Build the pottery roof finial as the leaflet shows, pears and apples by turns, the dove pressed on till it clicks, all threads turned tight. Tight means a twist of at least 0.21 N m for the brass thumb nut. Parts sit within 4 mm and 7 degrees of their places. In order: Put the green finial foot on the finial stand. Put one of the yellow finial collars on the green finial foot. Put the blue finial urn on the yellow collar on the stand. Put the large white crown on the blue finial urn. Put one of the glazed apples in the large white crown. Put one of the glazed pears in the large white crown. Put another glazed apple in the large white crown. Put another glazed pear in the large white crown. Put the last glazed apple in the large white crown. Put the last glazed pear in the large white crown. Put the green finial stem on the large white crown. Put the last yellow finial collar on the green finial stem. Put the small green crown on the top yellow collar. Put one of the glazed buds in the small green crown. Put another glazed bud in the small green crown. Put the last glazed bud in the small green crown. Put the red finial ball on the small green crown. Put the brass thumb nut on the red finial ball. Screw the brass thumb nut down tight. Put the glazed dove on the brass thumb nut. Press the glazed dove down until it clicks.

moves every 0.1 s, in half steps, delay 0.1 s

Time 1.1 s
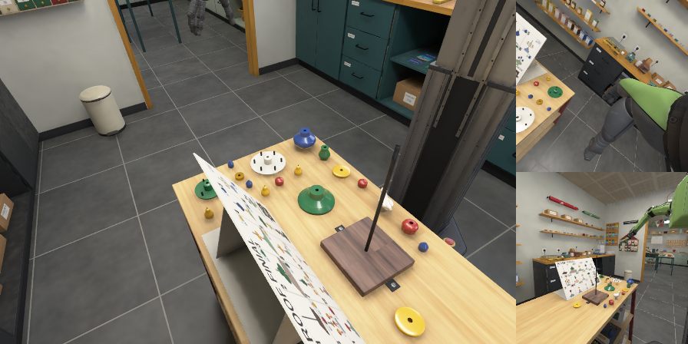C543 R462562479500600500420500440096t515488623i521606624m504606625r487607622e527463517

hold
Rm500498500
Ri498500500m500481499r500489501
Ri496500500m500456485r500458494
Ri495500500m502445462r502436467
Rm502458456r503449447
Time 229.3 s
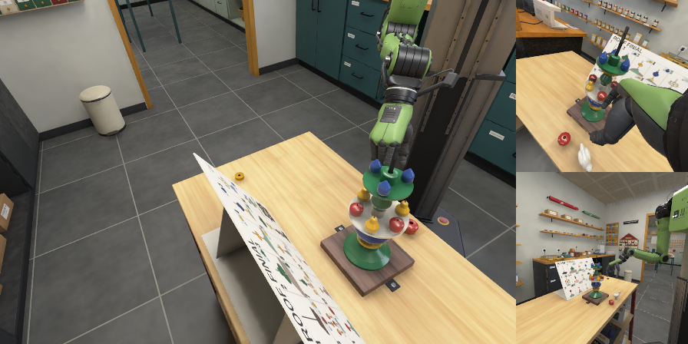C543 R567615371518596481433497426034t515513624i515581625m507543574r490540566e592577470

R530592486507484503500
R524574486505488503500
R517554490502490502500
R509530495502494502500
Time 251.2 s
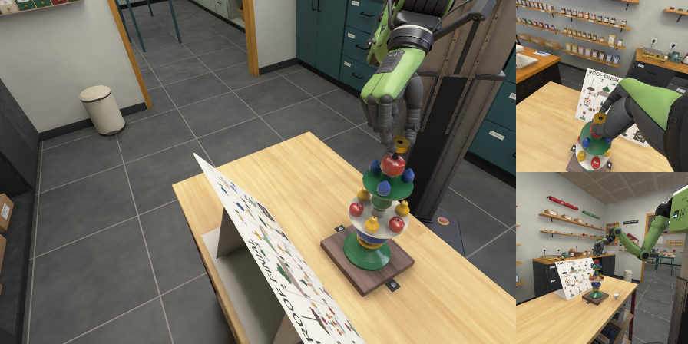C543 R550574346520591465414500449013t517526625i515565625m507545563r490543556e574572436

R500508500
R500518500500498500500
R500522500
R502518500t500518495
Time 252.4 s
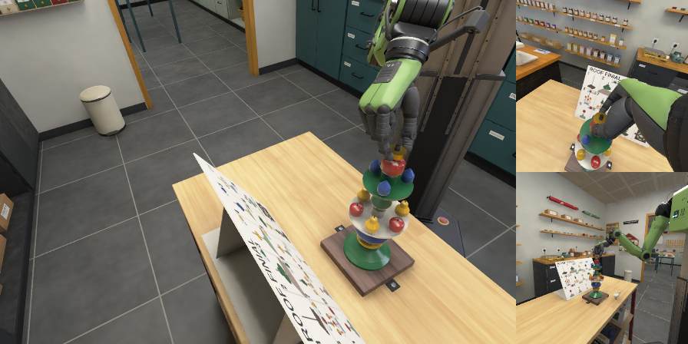C543 R550578346520592467415499447015t517526625i515566626m507545563r490543556e575572438

R504500501514482510500t500497500i500503500
R507498503518478514500t499496500i500503500
R507498503518474514500t499489500i500512500m500499505r500498504
R507498503518474514500t499482500i501521499m500498507r500499505
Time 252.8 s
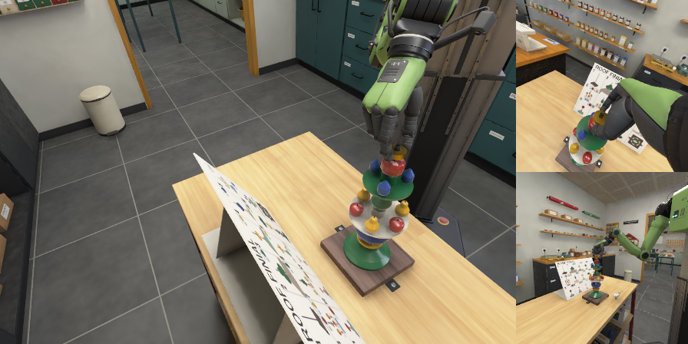C543 R550578347516596479423499436021t517522625i515571626m507544563r490543556e575572435

R507498503516472516500t499485500i501520499m499498507r500499505
R506498501514472516500i500509499m499500506r500499505
R507500503512472514500i499500500m499501505r500499505
R506498501510472515500m500501503r500499504
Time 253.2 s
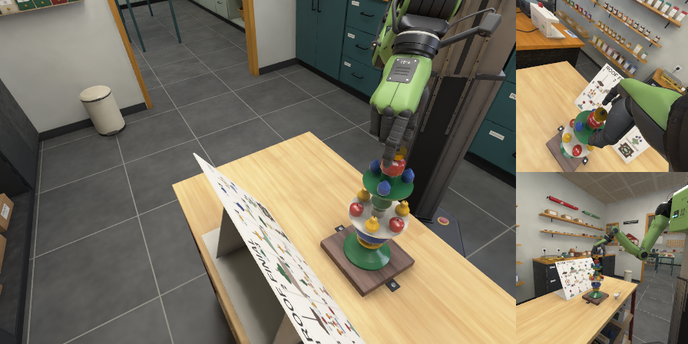C543 R551578348508599493438500422045t515506625i515590625m506543572r490541563e576571431

R506498501508476513500
R504498501507482509500i500499500
hold
R502500500
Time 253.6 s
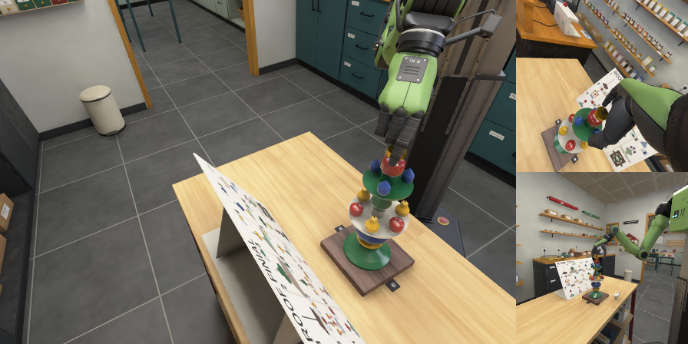C543 R552578349500600500451500413045t515506625i515588625m506543574r490540566e577570430

Rm500500501
hold
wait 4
R497500519500504500500
R495502537500508500500
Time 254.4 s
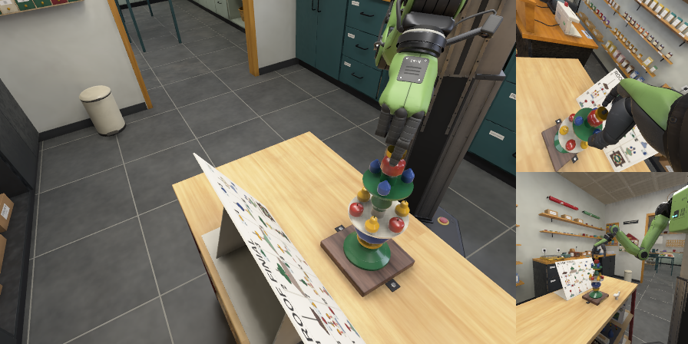C543 R552578349500600500451500413045t515506625i515587625m506543575r490540566e577570429

R496502541500508500500
R501500534
R510500527500500500500i500494501
R519500520500496500500i501493501
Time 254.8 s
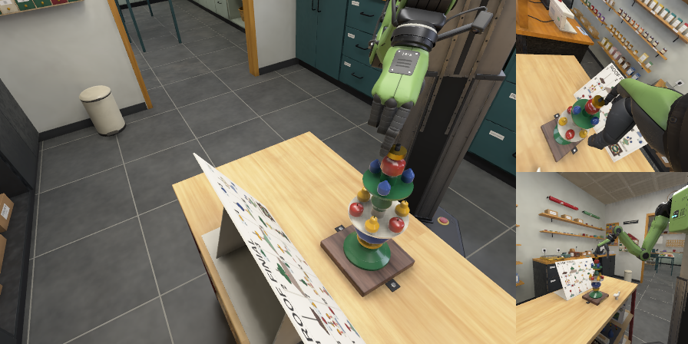C543 R551578357500600500447500415047t515506625i514592625m506543575r490540566e575572436

R528500510500492500500i502492501
R532500499500488500500
R532500485500486500500i504495501
R528500472502486500500
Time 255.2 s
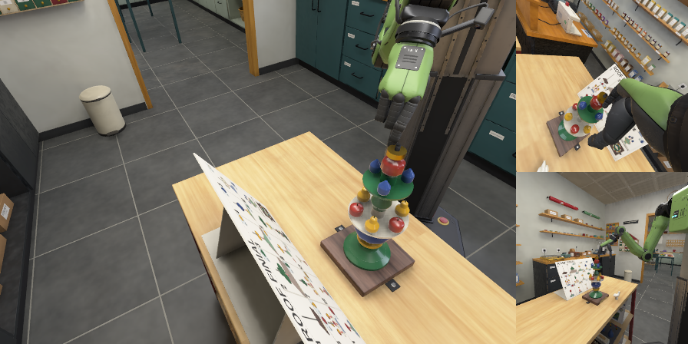C543 R556578359500600499451499413042t515506625i514582626m506543575r490540566e578573438

R515502465502490500500i503503500
R501502467500494500500i502506500
R490502473i501507500
R481500482500504500500i499508500
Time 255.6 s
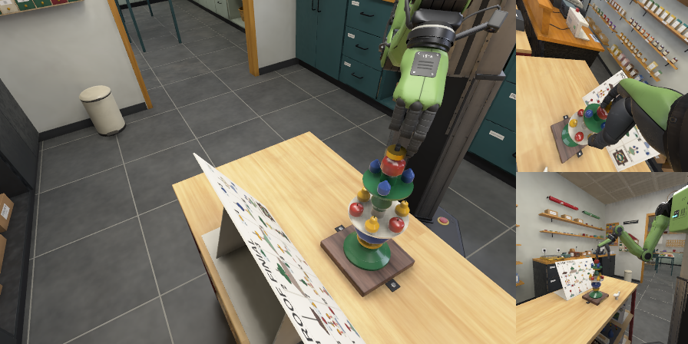C543 R558578353500600500457500410042t515506625i518582626m506543575r490540566e581573433

R475500493500510500500i499508499
R470500500500512500500
R469500512500512500500i497503499
R475500522500512500500i496500500
